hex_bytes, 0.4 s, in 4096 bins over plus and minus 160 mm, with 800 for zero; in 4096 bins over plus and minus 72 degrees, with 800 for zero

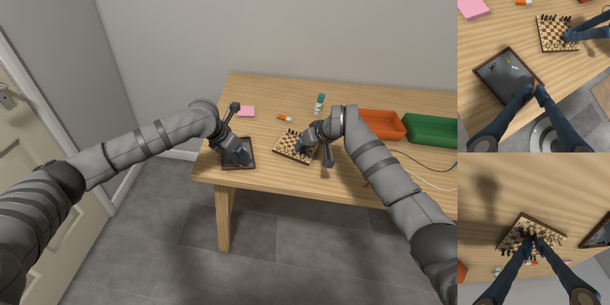R 257 590 606, -16 86 49, -97 -3 -25, 4. L 46 566 546, 46 84 30, 66 -10 -74, 7. Camera 629, 0 71 70, 100 0 0

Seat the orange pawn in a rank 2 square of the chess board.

7FF800800800800800F7583AA5F83A7E59BE882EF6
